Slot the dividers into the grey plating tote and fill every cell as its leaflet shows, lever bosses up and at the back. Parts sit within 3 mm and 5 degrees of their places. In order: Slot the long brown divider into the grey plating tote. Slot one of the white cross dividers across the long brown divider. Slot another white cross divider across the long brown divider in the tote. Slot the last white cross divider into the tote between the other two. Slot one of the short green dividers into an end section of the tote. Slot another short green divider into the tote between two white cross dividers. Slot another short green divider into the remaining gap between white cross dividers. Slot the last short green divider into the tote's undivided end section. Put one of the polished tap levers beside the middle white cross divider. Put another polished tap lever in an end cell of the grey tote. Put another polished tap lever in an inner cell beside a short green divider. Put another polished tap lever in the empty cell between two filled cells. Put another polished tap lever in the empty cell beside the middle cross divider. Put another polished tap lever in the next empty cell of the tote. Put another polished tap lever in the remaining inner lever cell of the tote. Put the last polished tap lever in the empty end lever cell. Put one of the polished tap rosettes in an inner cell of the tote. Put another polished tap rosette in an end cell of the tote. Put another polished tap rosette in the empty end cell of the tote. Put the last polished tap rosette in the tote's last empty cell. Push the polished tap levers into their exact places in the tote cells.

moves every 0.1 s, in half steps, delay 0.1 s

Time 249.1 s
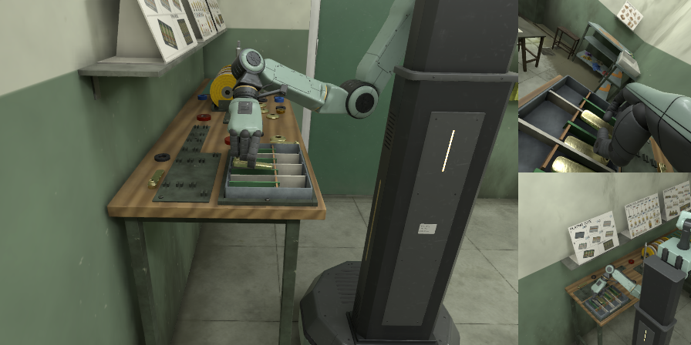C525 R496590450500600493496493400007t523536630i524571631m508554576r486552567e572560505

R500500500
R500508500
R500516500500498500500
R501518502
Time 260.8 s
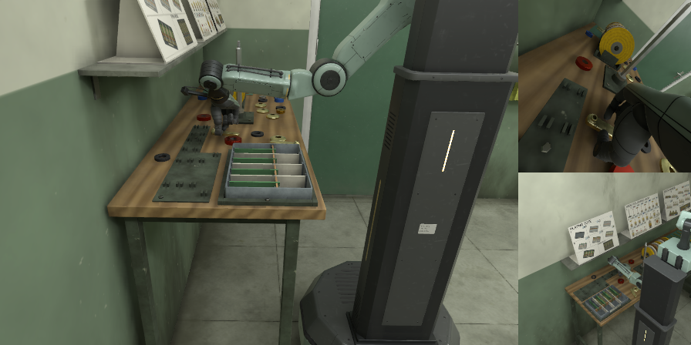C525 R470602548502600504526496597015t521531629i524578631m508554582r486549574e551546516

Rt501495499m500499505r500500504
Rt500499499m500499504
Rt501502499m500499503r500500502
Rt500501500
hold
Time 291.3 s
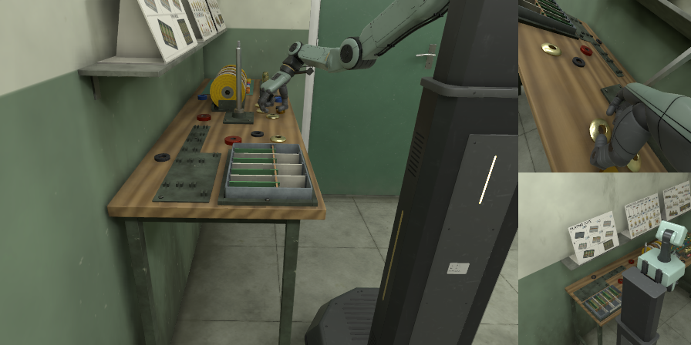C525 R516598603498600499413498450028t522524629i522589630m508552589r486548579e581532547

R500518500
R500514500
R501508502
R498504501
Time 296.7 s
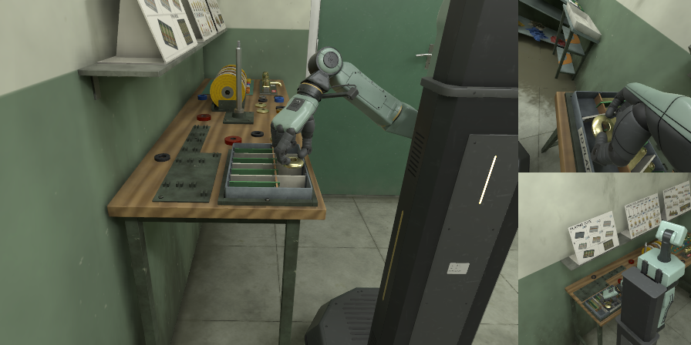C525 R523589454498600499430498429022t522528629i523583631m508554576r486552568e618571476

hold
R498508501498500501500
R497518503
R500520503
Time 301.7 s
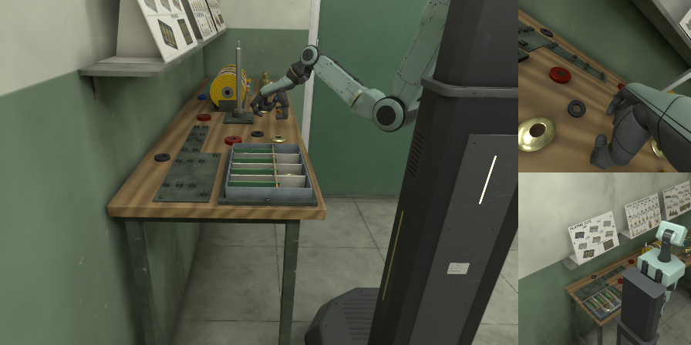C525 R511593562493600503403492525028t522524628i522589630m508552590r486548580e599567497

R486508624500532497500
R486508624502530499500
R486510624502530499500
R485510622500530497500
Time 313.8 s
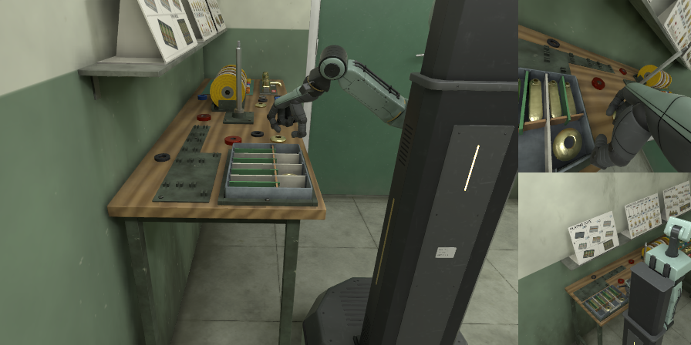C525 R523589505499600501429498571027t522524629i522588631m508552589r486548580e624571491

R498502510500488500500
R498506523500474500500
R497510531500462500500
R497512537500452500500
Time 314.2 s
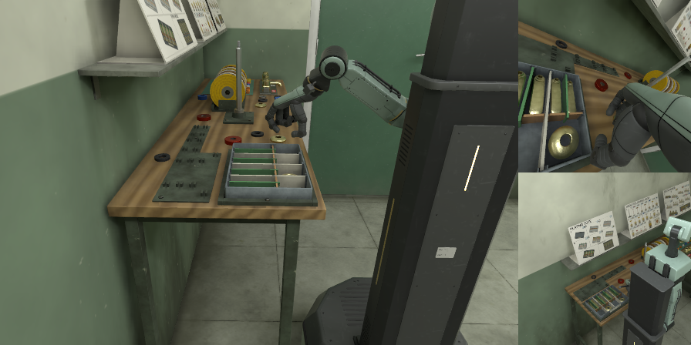C525 R522589507499600501422498563027t522524629i522588631m508552589r486548580e626571491

R495512538501448502500
R495512538500448503500
R495512538498450501500
R494510539500450500500
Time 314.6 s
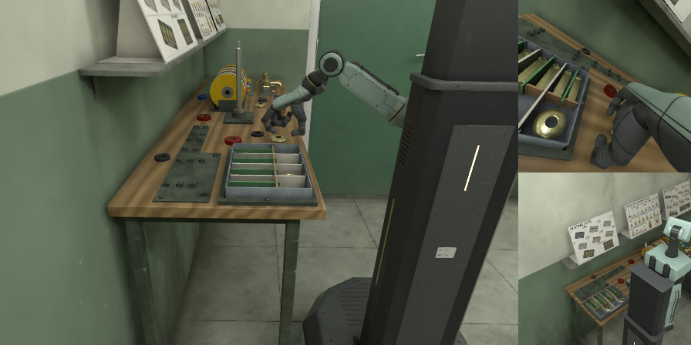C525 R521593516498600500403498525027t522524629i522588631m508552589r486548580e627571488

R494512539501446502500
R494512539500444500500
R493512542500444500500
R495514544500442500500
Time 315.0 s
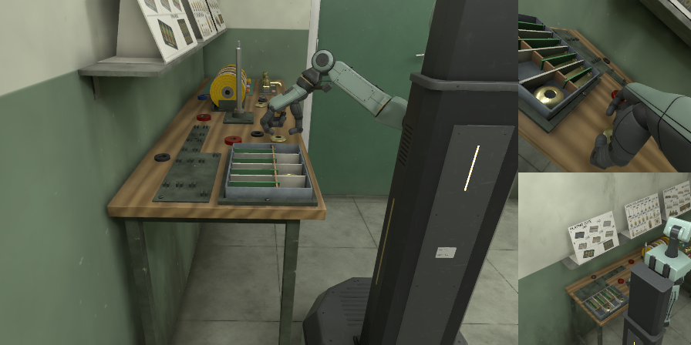C525 R520595525498600500401498483027t522524629i522588631m508552589r486548580e618571491

R497512539502450499500
R496510532502460499500
R497506521500472500500
R497504513500484500500
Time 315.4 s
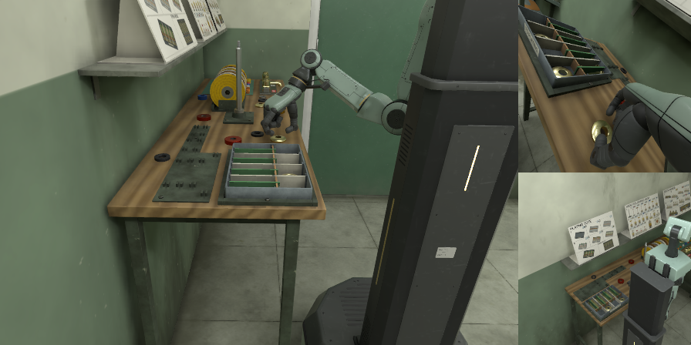C525 R519598533498600499413498450027t522524629i522588631m508552589r486548580e607570500

R500502506500492500500
hold
hold
R500508500
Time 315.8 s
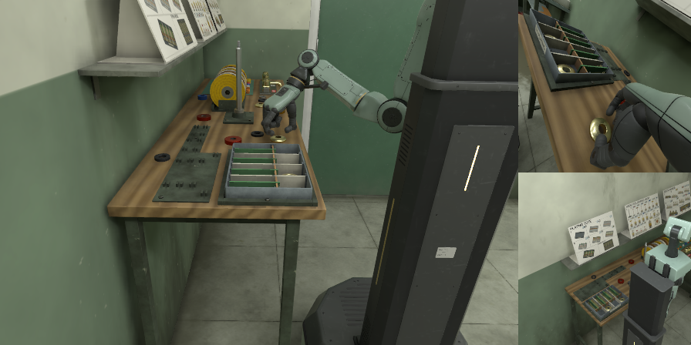C525 R519598534498600499416497445027t522524629i522588631m508552589r486548580e604570503

R499516498
R499518498
R498514501
R498510501
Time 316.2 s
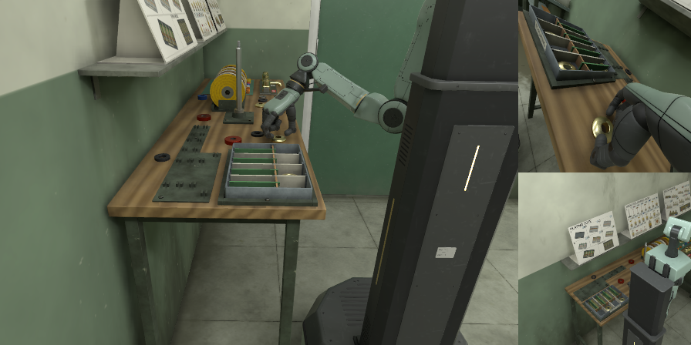C525 R518601534498600499416498446027t522524629i522588631m508552589r486548580e605570502

R500506500
hold
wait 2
Rt500504500i500496500
Rt500505500i500495500
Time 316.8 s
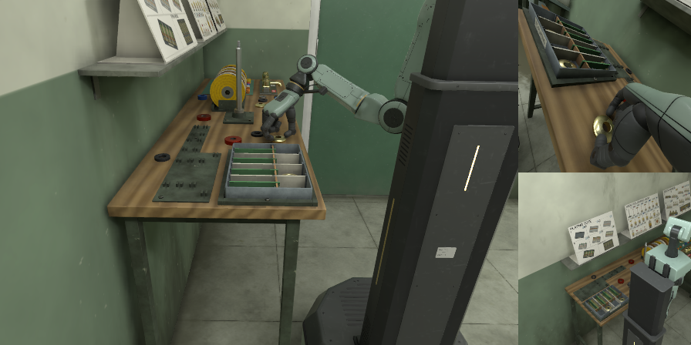C525 R518602534498600499416498446027t522524629i522588631m508552589r486548580e605570502

Ri500495500
Rt500499500i501495500
Rt500501499i501497499
Rt500503499i501496498m500500498r500500498
Rt500505499m500500497r500500497
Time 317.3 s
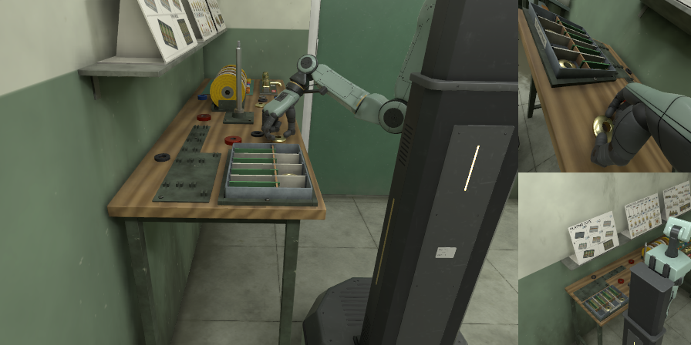C525 R518602534498600499416498446022t522526629i523583631m508552589r486548580e605570502

Ri500496499m500500497
Ri500495499m500500497r500501498
Rt501505498i501494498m500500497r500501498
Rr500501498
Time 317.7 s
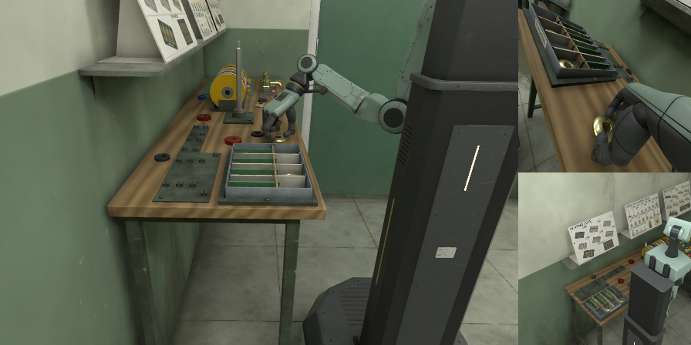C525 R518602534498600499416498446021t522527629i523583631m508552586r486549577e605570502

hold
Rt500507498i501492497m500501498r500500498
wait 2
Rt500508497i501490496m500500498r500500498
hold
R500492497t501510497i502489496m500500498r500501498
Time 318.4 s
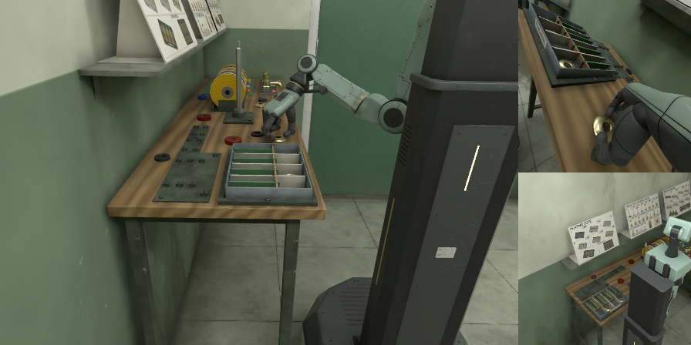C525 R518602534498600499416498446021t523528629i523583631m508553581r486550572e605570502

R501472492502500499500
R499458474
R499454446502498499500t500512496i502488496m500500499r500500499
R503456417503496497500t500513495i502487495m500500498
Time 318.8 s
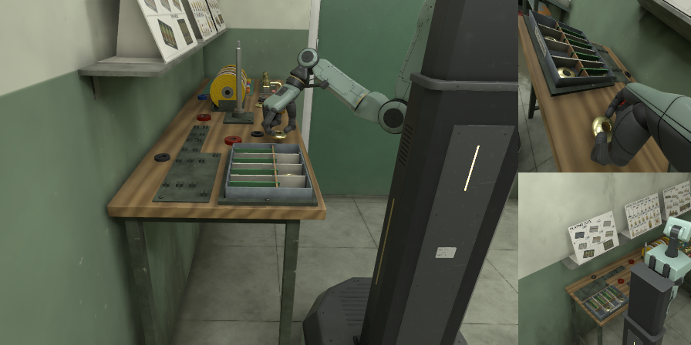C525 R518596530499600500416499446021t523528629i523583631m508553580r486551571e605570502

R502454394506496498500
R505458381504496499500t500515495i502485494r500501498
R506466377498496501500
R508478376494498505500t501516494i503484493m500501499
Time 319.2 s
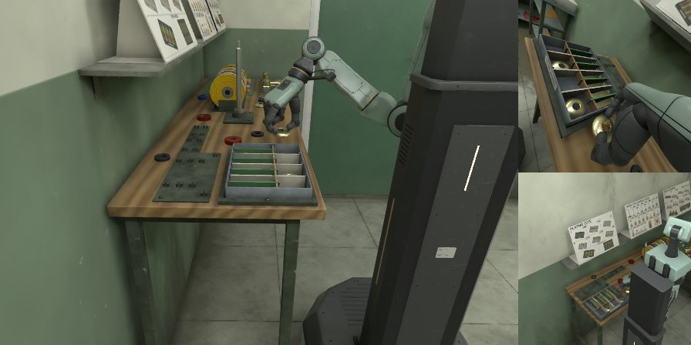C525 R519587506500600504418502443021t523528630i523583631m508553578r486551569e609571496

R509490377489500509500
R511498376486500509500
R511506376486498509500
R511510379490494506500m500500499r500500499
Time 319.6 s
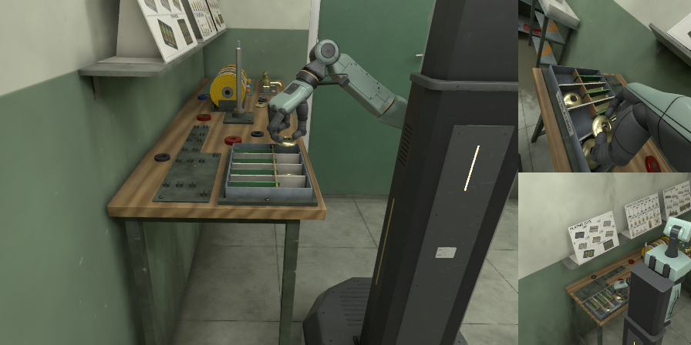C525 R520585482495600499418496443022t523528630i523583631m508554577r486551568e618571491

R510510384494490502500
R507508390499488498500
R505506394500486497500
R506504404502486496500
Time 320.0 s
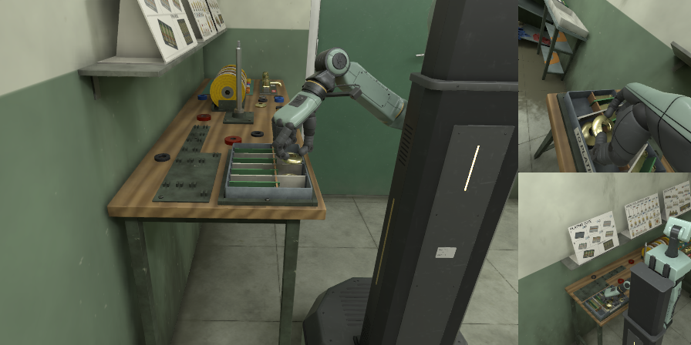C525 R523587453495600496423493437022t523528630i523583631m508554576r486551568e622571491

R504504421503486495500
R504502439502488496500
R501502460500494497500
R500500479500496500500
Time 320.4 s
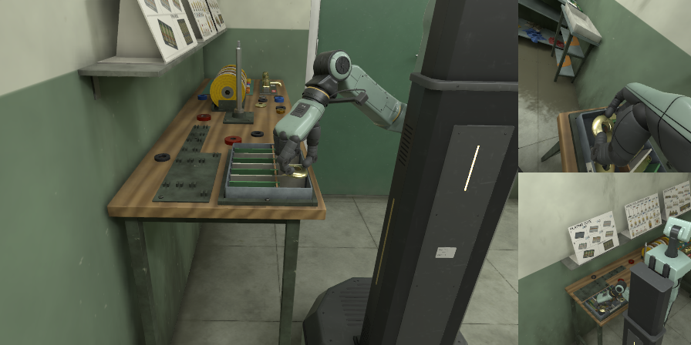C525 R524588439498600499428498430022t523528630i523583631m508554576r486551568e615571489

R501498492500498500500
R500498497
hold
hold
R498508501
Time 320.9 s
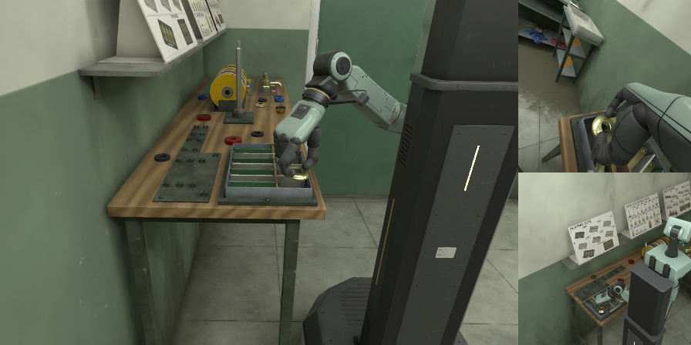C525 R524588436498600499429498429022t523528630i523583631m508554576r486551568e613571489

R498516501
R498518501
R498518501
R498516501
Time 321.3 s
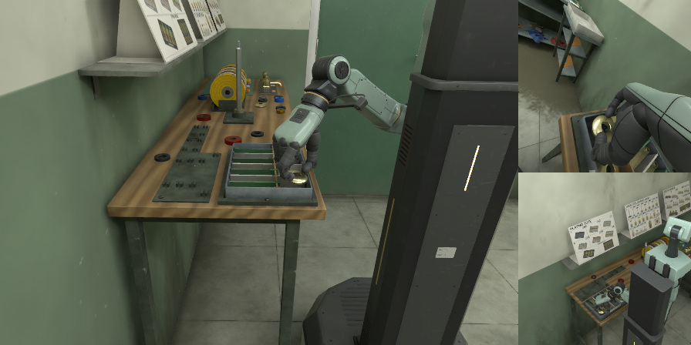C525 R523590436499600499429498429022t523528630i523583631m508554576r486551568e614571489

R500512500
R501508502
R501506502
hold
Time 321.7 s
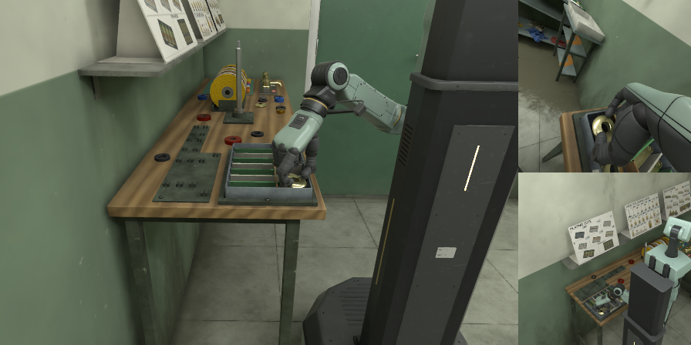C525 R523594436499600499429498429022t523528630i523583631m508554576r486551568e616571490

R500500500
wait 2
R500500500t500509497i501492497
Rt500501500i500499500
Rt500499500i500501500
hold
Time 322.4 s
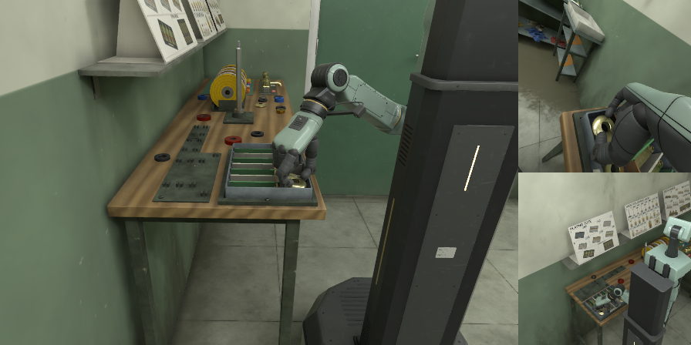C525 R523595436498600499429498429022t523528630i523583631m508554576r486551568e616571490

Rt500497500i500504500m500499503r500499502
Rt499496499i499505499m500499507r500499506
Rt499498499m500498509r500497508
Rm500499508r500498508
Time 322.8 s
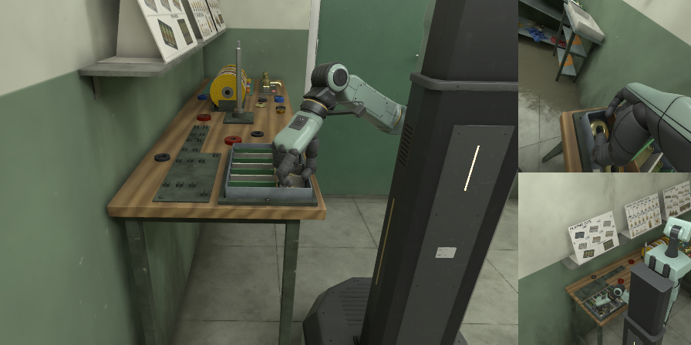C525 R523594436498600499429498429025t523525629i523586631m508553580r486550570e616571490

Rm500500505
Rm500501503r500500503
Rr500500502
Rm500500502
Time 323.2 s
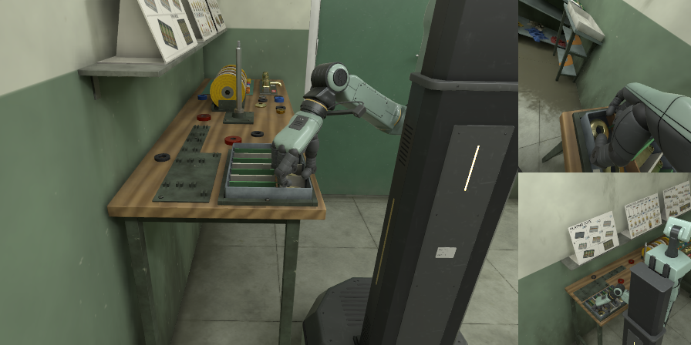C525 R523595436498600499429498429027t522525629i522588630m508553588r486548579e616571490

R500496500
R500492500
R500484500
R500476500
R500478500
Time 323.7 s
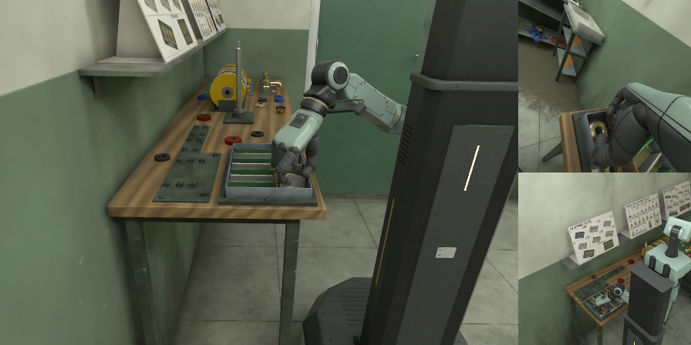C525 R523593436498600499429498429027t522525629i522588630m508552590r486548579e615571490

hold
hold
hold
R501500520500502500500t500499500i500501500
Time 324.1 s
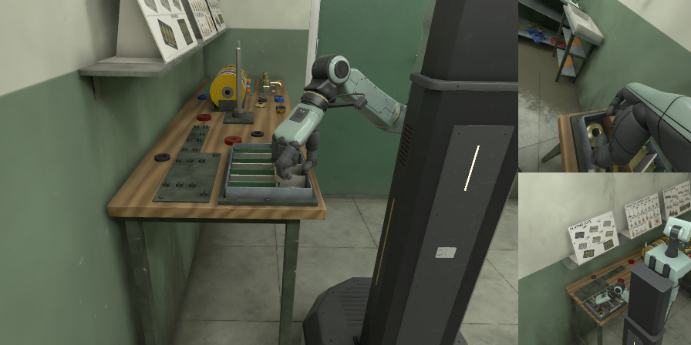C525 R523590436498600499429498429027t522525629i522588630m508552590r486548579e614571489

R503498544498506501500
R504498567498510501500
R505500584498514501500
R504500595498516501500
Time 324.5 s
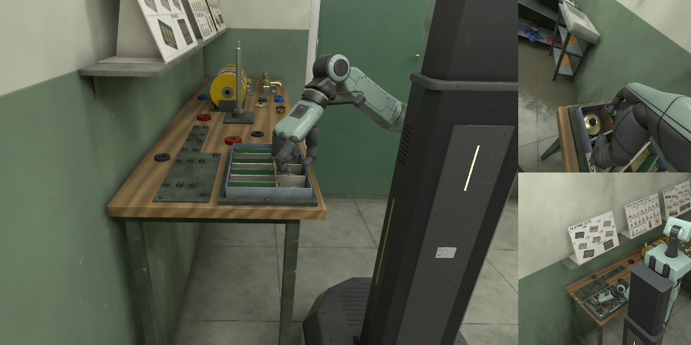C525 R524590445498600498426497433028t522524629i522589630m508552590r486548579e618571491

R505500605498516501500
R506498610498518501500
R505500608498518501500
R505500608498516501500
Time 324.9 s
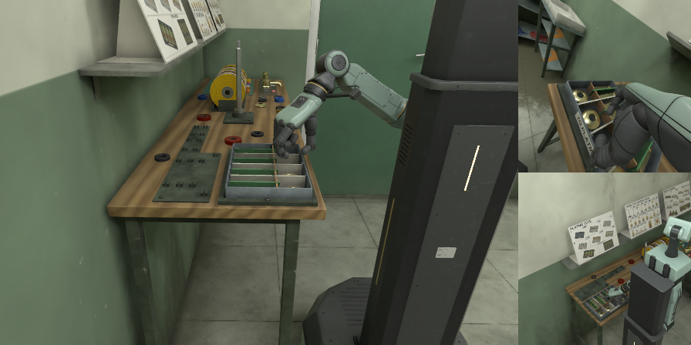C525 R525589467496600496418494442028t522524629i522589630m508552590r486548579e626571491

R506500607500516500500
R505500605500518500500
R505500608500518500500
R505500611500518500500
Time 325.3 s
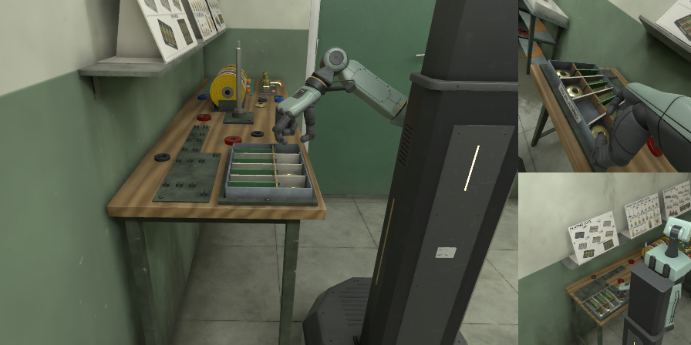C525 R526589487494600494413492452028t522524629i522589630m508552590r486548579e628571488

R504498614500520503500
R505498618500520503500
R506500623500520500500
R505498627500520500500
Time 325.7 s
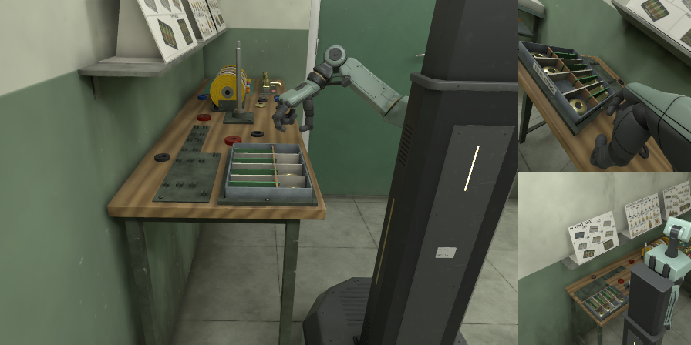C525 R528589515491599492406489467028t522524629i522589630m508552590r486548579e622571488

R504500630500520500500
R502500629499522498500
R497500628499524498500
R492502627500526500500
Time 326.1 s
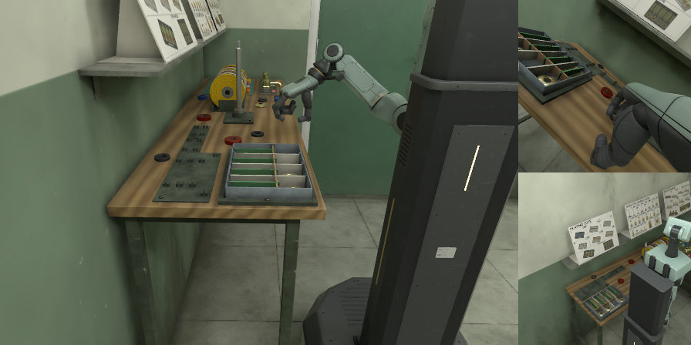C525 R529589543489599491402488482028t522524629i522589630m508552590r486548579e613571497

R487504628502526499500
R480506629503528497500
R476508627502530496500
R471508624502532496500
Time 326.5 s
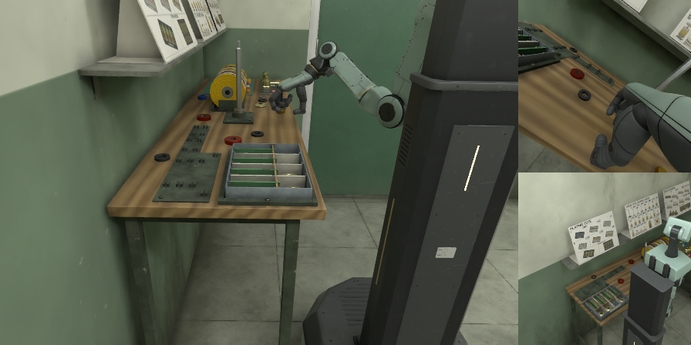C525 R527589567488599492401488499028t522524629i522589630m508552590r486548579e605568512

R465508623505534496500
R461510622506536495500
R458512621505536493500
R457512620505536493500
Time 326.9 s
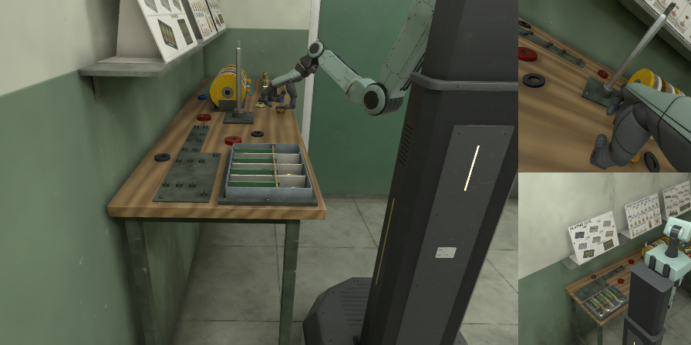C525 R521592595490599495403491523028t522524629i522589630m508552590r486548579e597563527

R457512617506536495500
R459510613506536495500
R461508606505532496500
R465508595506528498500
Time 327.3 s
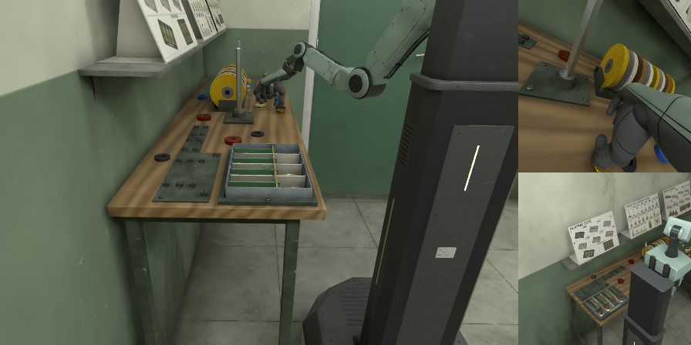C525 R512595624495600498414497550028t522524629i522589630m508552590r486548579e587552542

R469508584506526498500
R474506572506522498500
R478504558506518498500
R482502538504512499500
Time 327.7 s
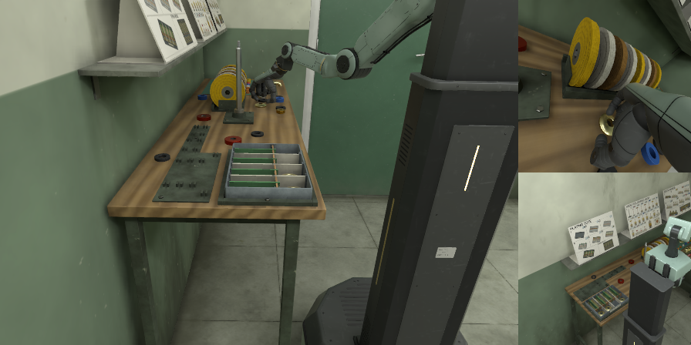C525 R506597643497600500425498566028t522524629i522589630m508552590r486548579e579539554

R488500520504506499500
R494498508
hold
R497498500
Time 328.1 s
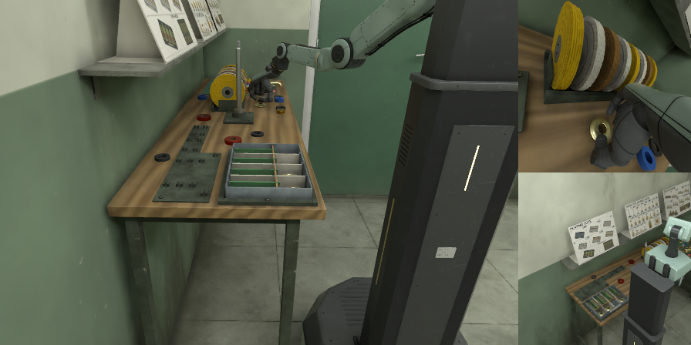C525 R504598648498600501429498570028t522524629i522589630m508552590r486548579e576533558

hold
hold
R500502500
R501508502
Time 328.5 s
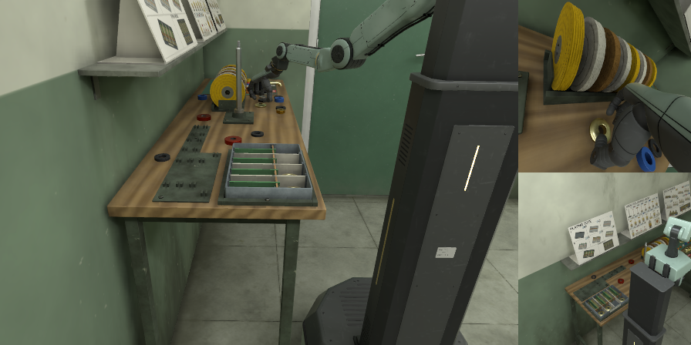C525 R503598649498600502429497570028t522524629i522589630m508552590r486548579e575534558

R500516503
R500518503
R500514503
R500510500
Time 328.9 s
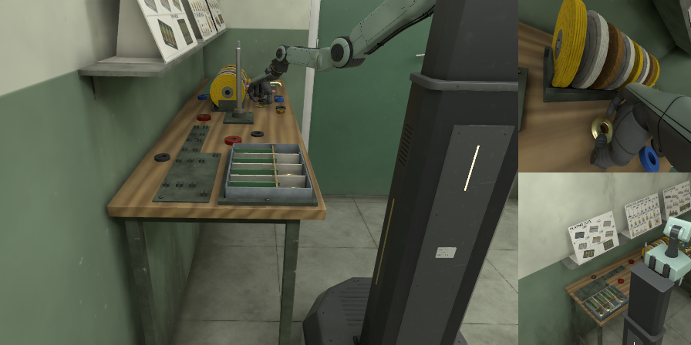C525 R503601649498600502428497570028t522524629i522589630m508552590r486548579e575533558

R500506500
hold
hold
hold
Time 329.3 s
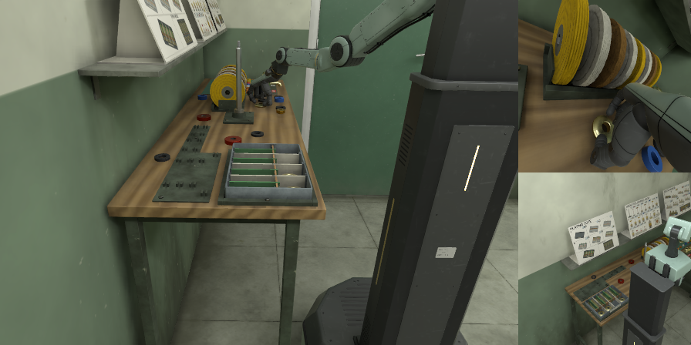C525 R503602649498600502428497570028t522524629i522589630m508552590r486548579e575532559

Rt500504500i500496500
Rt500505500i500495500
Ri500495500
Rt500499500i501495500
Ri500499500
Rt500503499i500497499m500500498r500500499
Rt500503499m500500497r500500498
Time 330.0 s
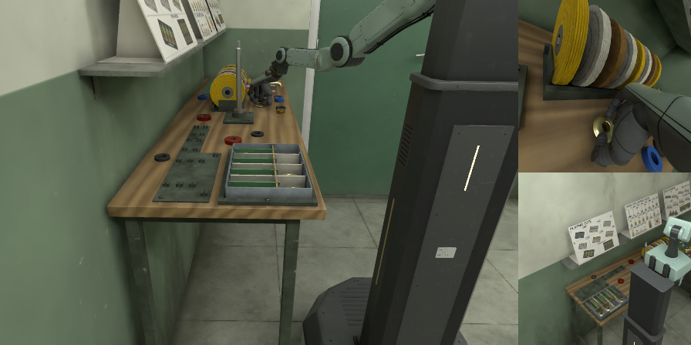C525 R503602649498600502429497570022t522526629i523583631m508552590r486548579e575532559

Rt501504499i501496499m500500497r500501497
Rt501505499i501495499m500500497r500501497
R500502500m500500497
Rt500506498i500494498m500500497r500500498
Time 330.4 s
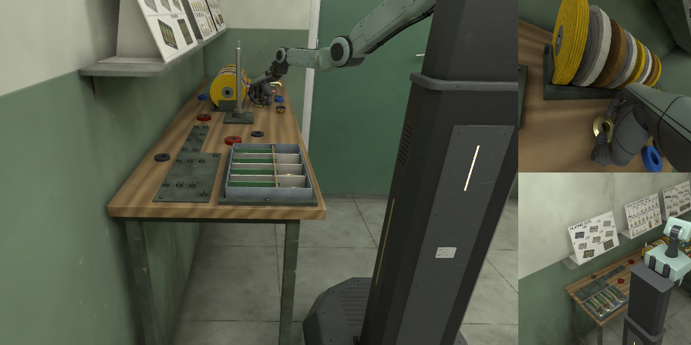C525 R503602649498600502428497570022t522527629i523583630m508552586r486549576e575532559

Ri501493498r500500498
hold
Rt500508497i501492497m500500498r500500498
hold
Rt500509497i501491497m500500498r500501498
hold
R500492497t501510496i502490496m500501498
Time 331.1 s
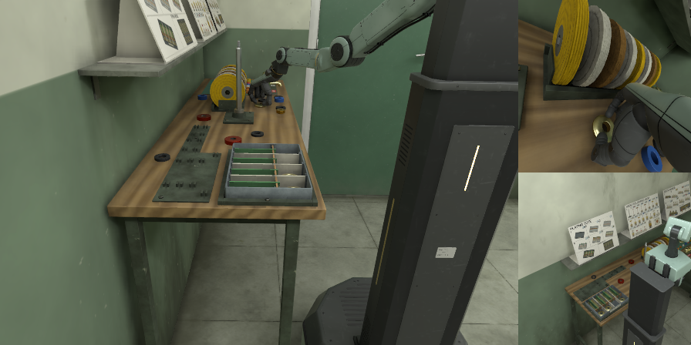C525 R503602649498600502429497570021t522527629i523583630m508553582r486550572e575532559

R504474492
R506462479500494503500t501511496i502488496r500500499
R511466460501488504500
R516474445501486504500t501512496i502487495m500500499r500500498
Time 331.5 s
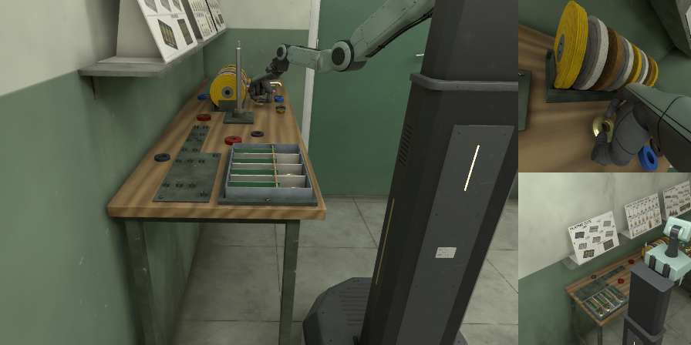C525 R504598647498600502427497569022t522528629i523583631m508553580r486550571e577536556

R520478434501484507500
R522482427499480508500t501514495i502486494m500500498r500501498
R524484420501478507500
R526482410499476508500
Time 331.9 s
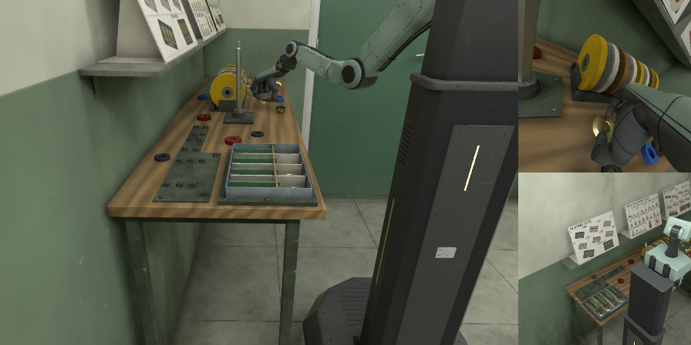C525 R508593633492600503420492559022t522527629i523583631m508554579r486551569e585549545

R530480396501472510500t501515494i503485493m500500498
R533476386502468512500
R534476382499468511500
R534478382499468511500
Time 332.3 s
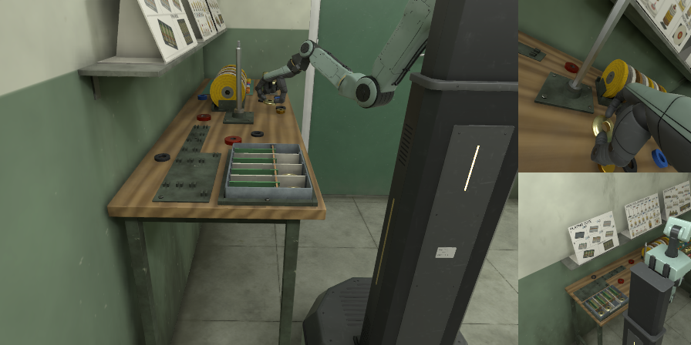C525 R514589611484599504410484541022t522527629i523583631m508554576r486551569e595561530

R534478382499466511500
R532480379501466510500r500501499
R528482377499468508500
R523486379500468506500
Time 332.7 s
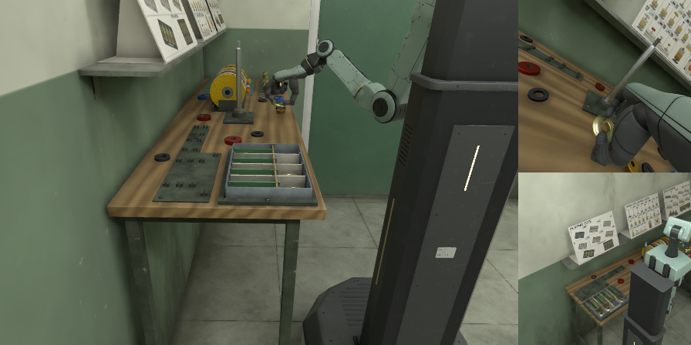C525 R520584588477597501405477522022t522527630i523583631m508554576r486551568e605568514

R519490377500466503500
R514494376500466500500
R511496376502468499500
R507500374502468496500
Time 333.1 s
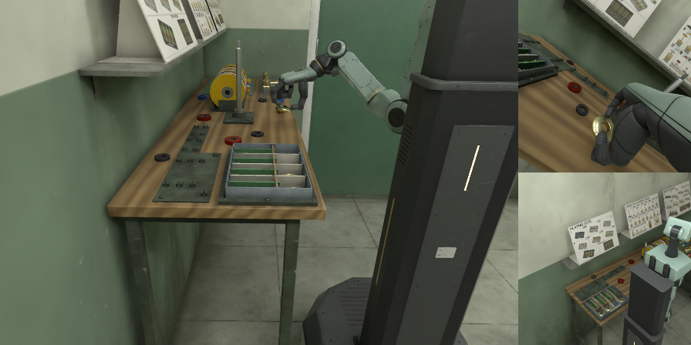C525 R525582557474596496404474495022t522527630i523583631m508554576r486552568e612571501

R501504374502468493500
R497508375504468492500
R494510375505468491500
R494510377505468491500
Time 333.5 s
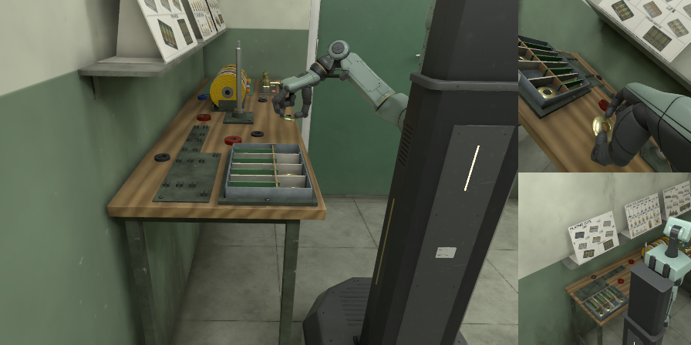C525 R525583530479598495406479472022t522527630i523583631m508554576r486552568e618571491

R494510377505468491500
R495510382502470490500
R494510387502472490500
R492508391504474492500
